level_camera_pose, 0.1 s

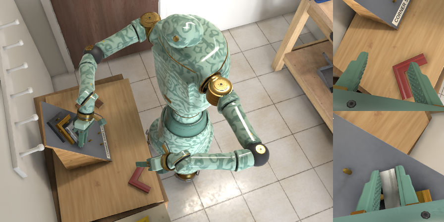R -338 1311 606, -19 82 -55, -19 -58 -79, 23. L -65 1291 507, -71 67 24, 68 56 46, 60. Base. Camera 1502, 2 86 50, 100 -2 0
R415828401481582445481442421023 L484823377429567524568556546060 B500500500

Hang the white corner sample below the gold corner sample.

R415828402481582445481442421038
